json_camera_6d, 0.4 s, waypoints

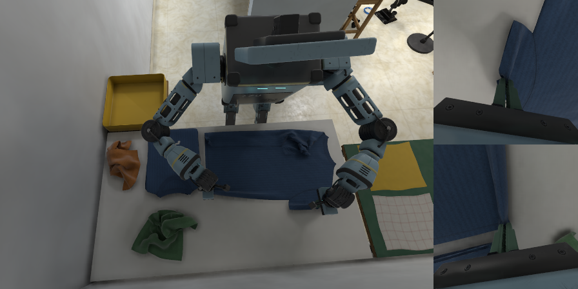R -40 230 1044, 0 42 91, 6 91 -42, 4. L 474 284 1001, 0 41 91, -4 -91 41, 4. Base. Camera 1114, 1 -35 -94
{"right": {"position": [-0.040, 0.230, 1.044], "rotation": [0.998, -0.052, 0.023, 0.057, 0.908, -0.416], "gripper": 0.004}, "left": {"position": [0.474, 0.284, 1.001], "rotation": [-0.999, 0.038, -0.023, -0.044, -0.911, 0.411], "gripper": 0.004}, "base": [0.000, 0.000, 0.000]}

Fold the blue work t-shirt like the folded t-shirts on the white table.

{"right": {"position": [-0.041, 0.210, 1.040], "rotation": [0.998, -0.052, 0.020, 0.055, 0.877, -0.478], "gripper": 0.005}, "left": {"position": [0.472, 0.235, 0.988], "rotation": [-0.999, 0.037, -0.028, -0.046, -0.882, 0.469], "gripper": 0.006}, "base": [0.000, 0.000, 0.000]}
